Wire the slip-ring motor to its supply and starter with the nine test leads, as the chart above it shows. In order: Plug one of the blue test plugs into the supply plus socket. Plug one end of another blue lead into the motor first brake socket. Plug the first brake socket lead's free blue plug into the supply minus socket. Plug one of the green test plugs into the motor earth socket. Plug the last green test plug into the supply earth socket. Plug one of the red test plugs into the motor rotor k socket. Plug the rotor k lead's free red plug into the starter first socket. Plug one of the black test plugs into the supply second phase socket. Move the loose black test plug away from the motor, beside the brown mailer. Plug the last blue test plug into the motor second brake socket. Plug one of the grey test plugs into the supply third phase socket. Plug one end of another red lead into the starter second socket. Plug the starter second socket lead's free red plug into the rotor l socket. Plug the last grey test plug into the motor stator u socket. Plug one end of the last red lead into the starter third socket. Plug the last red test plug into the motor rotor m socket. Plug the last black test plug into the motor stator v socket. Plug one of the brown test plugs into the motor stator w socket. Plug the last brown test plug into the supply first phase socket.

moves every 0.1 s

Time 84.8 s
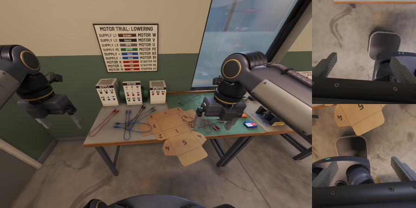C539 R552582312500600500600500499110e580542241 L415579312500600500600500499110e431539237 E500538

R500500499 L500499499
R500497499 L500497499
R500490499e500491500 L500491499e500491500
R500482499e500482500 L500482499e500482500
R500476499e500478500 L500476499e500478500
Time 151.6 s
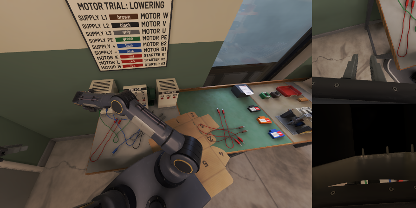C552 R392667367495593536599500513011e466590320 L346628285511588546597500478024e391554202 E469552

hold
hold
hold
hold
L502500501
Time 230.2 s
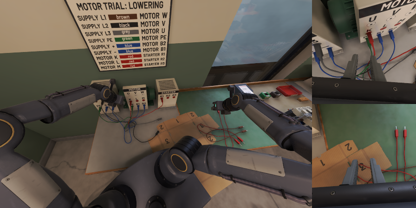C552 R594638345502588547600500495024e584557246 L445638358513589544596500470024e416549266 E469552

L545511490501520500500
L544511490501519500500
L545510490500519499500
L544510490500519499500
L544511490500519500500
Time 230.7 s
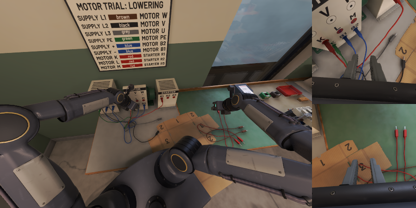C552 R594638345502588547600500495024e584557246 L469644354529588537579500439024e417554273 E469552

L545511489500519500500
L544510489500519499500
L544510489500519499500
L543511489500519500500
L543514490501519500500
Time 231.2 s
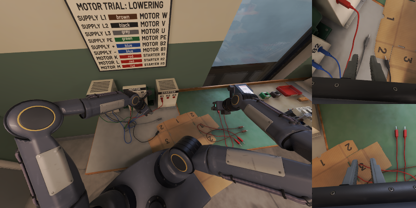C552 R594637345502588547600500495024e584557246 L493650348540588524552500415024e422562283 E469552

L538524493501517500500
L530536496500514499500e512533527
L517546500500508499500e509536525
L505551505
L499546512
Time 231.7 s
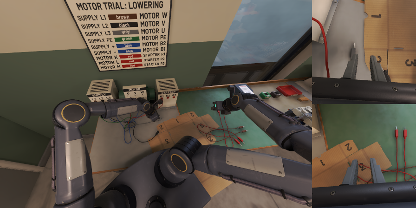C552 R594637345502588547600500495024e583557245 L506668347544588516534500406024e428578296 E469552

L498537516500500500500
L498523516
L498509513
L499501507
hold
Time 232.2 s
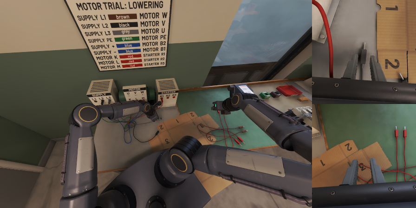C552 R594637345502588547600500495024e584557245 L506682355544588516534500406024e430589301 E469552

hold
hold
L502501499500501500497
L505503500500502500500
L505508500
L503512500501501500500
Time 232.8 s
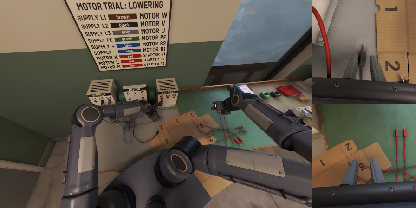C552 R594637345502588547600500495024e584557245 L507683355545588515532500405023e432591301 E469552

L501512499
L500508499
L499504499500500500500
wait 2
L499500499500500500479
hold
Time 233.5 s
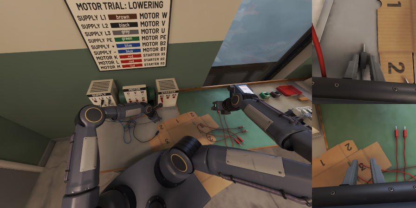C552 R594637345502588547600500495024e583557245 L508687355545588515531500405021e432594302 E469552

hold
hold
hold
hold
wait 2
L500499499
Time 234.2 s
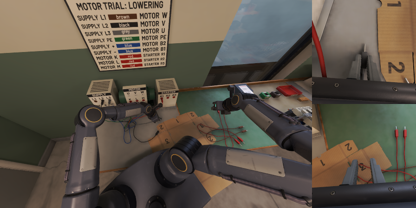C552 R594637345502588547600500495024e584557245 L508687355545588515531500405011e432594302 E469552

L499496497
L498491495
L499484491500498500500
L499478487500495500500
L497470489500490500500
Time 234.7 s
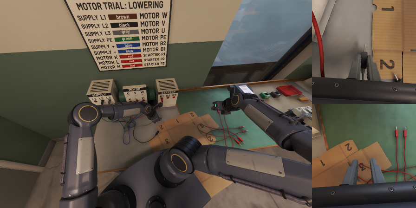C552 R594637345502588547600500495024e584557245 L507680351544588517537500407011e431586300 E469552

L495464493500487500500
L493462495500485500500
L492462496500484500500
L493468496500486500500
L495473496500489500500
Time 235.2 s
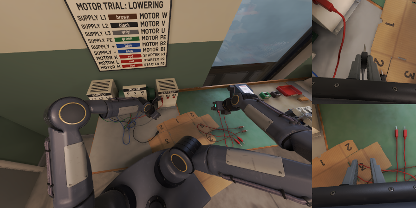C552 R594637345502588547600500495024e584557245 L504662350538588528560500420011e435566289 E469552

L496482497500493500500
L497488499500495500500
L498495499
hold
hold
R503502501 L495498497500499500500
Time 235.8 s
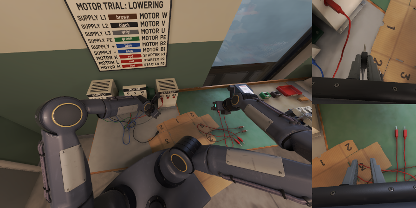C552 R594637345502588547600500495024e584557245 L503657349536588530565500424011e436561286 E469552

R508505504 L488496495500496500500
R515511509501501500500 L476493492500493500500
R522516513 L466491489500490500500
R529522518500501500500 L457489487500487500500
R533525521500502500500 L451488485500485500500
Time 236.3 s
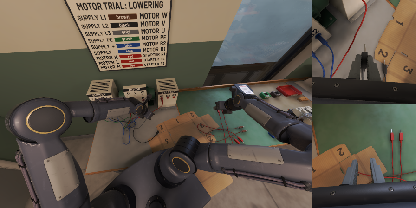C552 R604645351503588547600500494024e591560254 L489654345531588536575500434011e431553277 E469552

R535527522e528525526 L449487484500484501500
R537527522500502499500e528531524 L447487483500484501500
R537527522e526533523 L448487483500484500500
R536528522500502500500e523534524 L447487484500484500500
R533528522 L448487484499485500500
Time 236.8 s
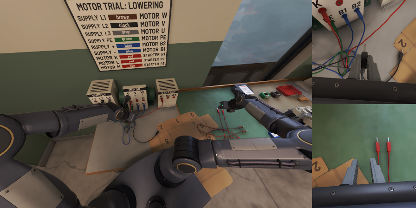C552 R621659363504588546600500492024e604576267 L464648338521588543590500456011e424543260 E469552

R532530522 L447487483499484500500
R524530519501501499500 L448487483500484500500
R515528514 L450487484500485501500
R507520509 L453488485500486501500
R503512505 L460490487500488500500
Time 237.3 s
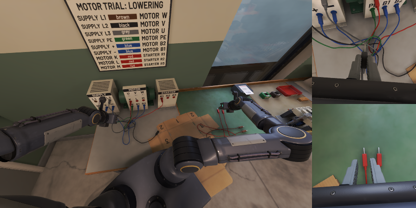C552 R634676373504588547600500490024e611592277 L434641329506588547599500486011e418538243 E469552

R501505501500501500500 L472493490500492500500
R500501500 L483496494500495500500
L492498497
hold
hold
hold
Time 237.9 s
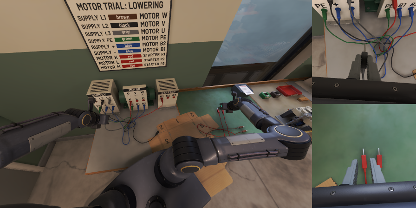C552 R634677374505588547599500489024e611593278 L426639327502588547600500495011e417537239 E469552

R499503500500500500497
R499509502500499500500
R499516503
R499521502
R499518500
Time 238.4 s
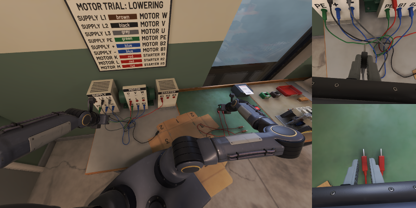C552 R634684375504588547600500490021e612597280 L426639327502588547600500495011e417537239 E469552

R499512499
R499506499
hold
R500499499
R500499499500500499479
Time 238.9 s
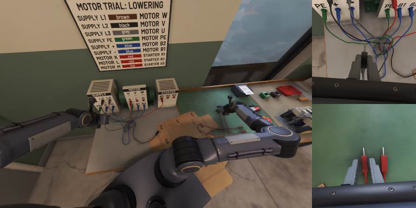C552 R634688375504588547600500490021e613599281 L426639327503588547600500495011e417537239 E469552

hold
hold
hold
hold
hold
R500498499
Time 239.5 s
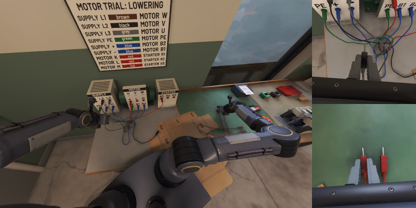C552 R634688375505588546600499490011e613599281 L426639327502588547600500495011e417537239 E469552

R500493498
R499487497
R499475496
R499465495
R496457493
